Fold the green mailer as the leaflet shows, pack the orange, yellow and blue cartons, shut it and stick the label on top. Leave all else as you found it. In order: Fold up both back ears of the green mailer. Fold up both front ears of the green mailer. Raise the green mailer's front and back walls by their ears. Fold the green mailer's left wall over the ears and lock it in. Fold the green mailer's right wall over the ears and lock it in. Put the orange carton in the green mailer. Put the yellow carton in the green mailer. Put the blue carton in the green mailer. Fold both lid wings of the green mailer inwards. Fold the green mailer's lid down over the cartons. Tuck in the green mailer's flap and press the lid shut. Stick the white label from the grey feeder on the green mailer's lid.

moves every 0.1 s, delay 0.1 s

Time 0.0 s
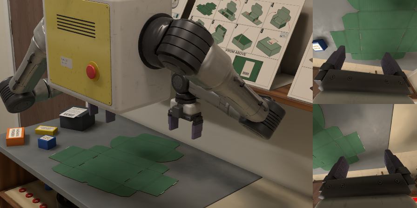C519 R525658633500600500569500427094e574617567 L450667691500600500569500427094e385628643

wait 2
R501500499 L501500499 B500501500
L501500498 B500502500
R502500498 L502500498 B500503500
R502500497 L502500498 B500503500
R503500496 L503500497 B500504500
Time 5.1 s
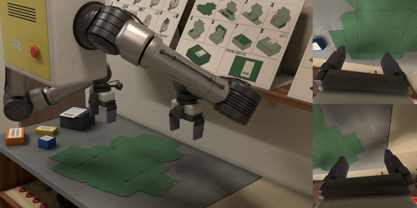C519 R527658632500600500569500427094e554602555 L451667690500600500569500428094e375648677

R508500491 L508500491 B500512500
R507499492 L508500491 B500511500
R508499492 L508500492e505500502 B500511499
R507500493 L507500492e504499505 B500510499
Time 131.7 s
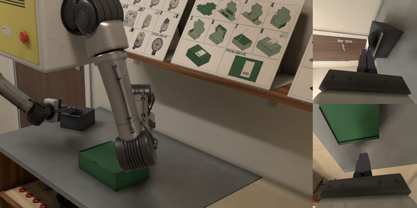C519 R488671637500600500575500566000e488638556 L404677749540518590492598483000e327611708

L526491450500506501500
L531498449500507500500
L532499449499507500500
L531499450499507500500e512521481
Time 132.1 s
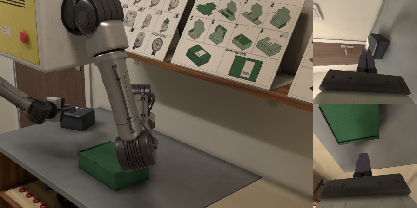C519 R488671637500600500575500566000e488638556 L413671730547520586490598482000e326614702

L531499450499507500500e514521481
L531499450500507501500e515521478
L530500449499507501500e515520475
L530500449499507500500e517520475
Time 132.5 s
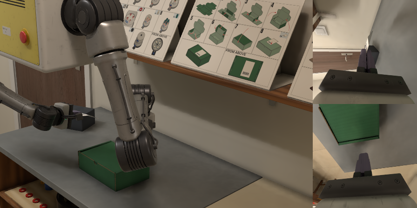C519 R488671637500600500575500566000e488638556 L426671709555522581487598482000e331623694

L530499450499507500500
L530499450499507501500
L530500449499507501500
L530500449499507501500
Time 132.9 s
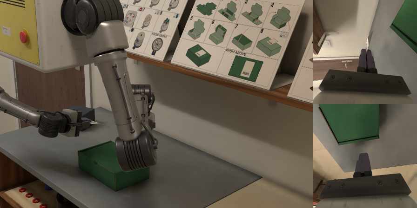C519 R488671637500600500575500566000e488638556 L438671688562524575485597482000e339631682

L530500450499507500500e524515475
L530499451499507500500
L528499454499507501500
L522499463499506501500
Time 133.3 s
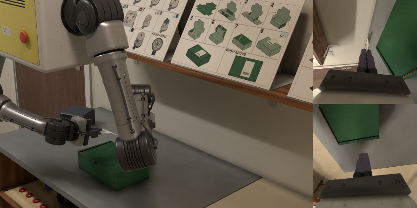C519 R488672637500600500575500566000e488638556 L451670667569525568482597483000e348637671

L516500473500504500500
L508500486500502500500
hold
L500500500
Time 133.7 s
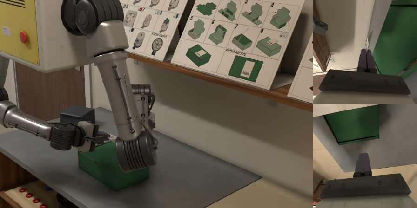C519 R488671637500600500575500566000e488638556 L458670655573525564481597484000e355640664

hold
hold
hold
hold
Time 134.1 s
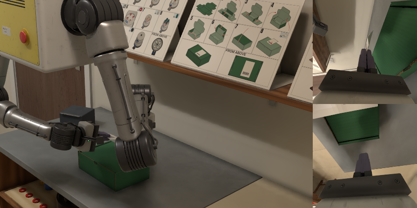C519 R488671637500600500575500566000e488638556 L458670655573526564480597483000e355640664

R491502515 L497511499
R482503531 L495521498
R474504544 L494525498
R473507547 L495522497
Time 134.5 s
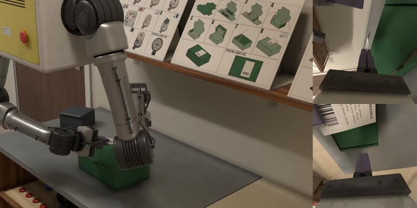C519 R483672645500600500575500566000e486640562 L457676654573526564481597483000e355640663

R474517542 L496520496
R476527536 L496518496
R480534526 L496515497
R486535518 L497512497
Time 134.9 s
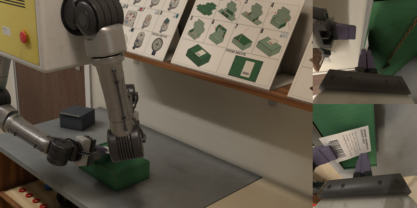C519 R472681662500600500575500566000e479643580 L455684653573525564481597483000e357640663

R493530508 L498510498
R498522502 L499508498500500500513
R500512500
L500499500
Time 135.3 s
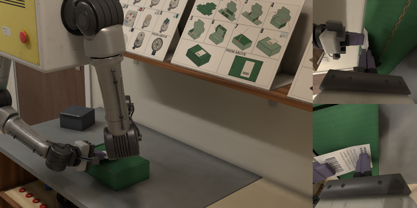C519 R470691665500600500575500566000e476643584 L454688652573525564481597483000e358641662

hold
L499499499
L494500494
L487500489
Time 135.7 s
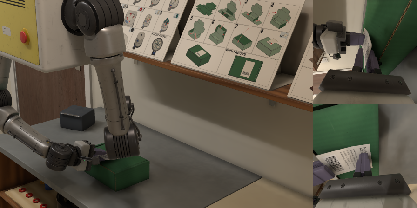C519 R470691665500600500575500566000e476643584 L454687652573525564481597484013e358641662

L480499484
R500502499500500500528 L476498481
R499496499 L472495478e485494494
R496488496 L468491480500500500540
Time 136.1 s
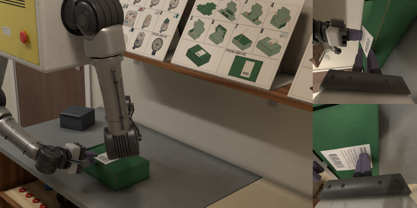C519 R470691665500600500575499566000e476643584 L446687645573526564480597483013e353639659

R488485489 L464483495500500500540
R479488482 L461476511500500500540
R475498480e484502481 L460472523500500500540
R479507482 L462472526500500500540
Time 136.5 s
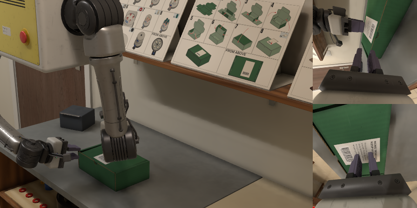C519 R464686660500600500575499566024e474644580 L431679644573526563480597483023e342634662

R487512488 L468475524500500500540
R495512494 L475480518501500499540
R499511499 L487489511501500499540
R500510500 L496496504500500500540
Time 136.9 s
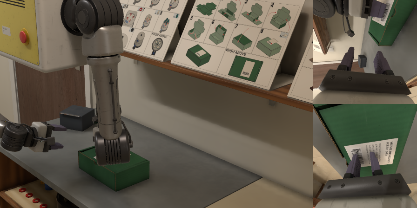C519 R459691656500600500575499566028e470644575 L418669653573526563480597483056e328626672

R501506500 L500500500500499500500
hold
hold
hold
